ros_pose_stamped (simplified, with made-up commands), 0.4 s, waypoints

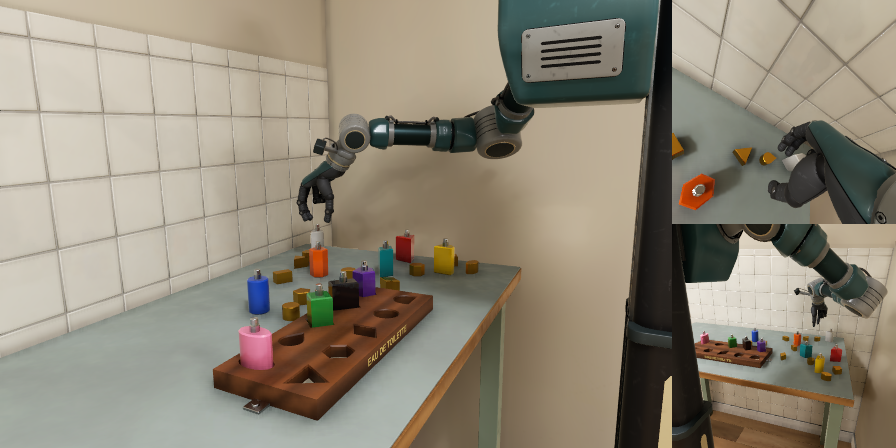R 601 -257 119, -1 0 -100, 99 -14 -1, 44, tips 15 17 124, 24 76 125, 6 77 126, -10 40 66, -21 39 59. Base. Camera -19 734 316, 49 -85 -18, -87 -49 -3
pose: {position: {x: 0.6006, y: -0.2567, z: 0.1194}, orientation: {x: -0.754, y: -0.657, z: 0.002, w: 0.002}}
gripper: {position: 0.0443}
thumb: {thumb_x: 0.0146, thumb_y: 0.0171, thumb_z: 0.1244}
index: {index_x: 0.0238, index_y: 0.0762, index_z: 0.1255}
middle: {middle_x: 0.0065, middle_y: 0.0766, middle_z: 0.1257}
ring: {ring_x: -0.0095, ring_y: 0.0399, ring_z: 0.0665}
little: {little_x: -0.0210, little_y: 0.0394, little_z: 0.0592}
base: {forward: 0.0000, left: 0.0000, turn_left: 0.000}

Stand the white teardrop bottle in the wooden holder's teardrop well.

pose: {position: {x: 0.6568, y: -0.3480, z: 0.0997}, orientation: {x: -0.804, y: -0.595, z: 0.001, w: -0.004}}
gripper: {position: 0.0440}
thumb: {thumb_x: 0.0146, thumb_y: 0.0173, thumb_z: 0.1244}
index: {index_x: 0.0237, index_y: 0.0762, index_z: 0.1254}
little: {little_x: -0.0208, little_y: 0.0394, little_z: 0.0593}
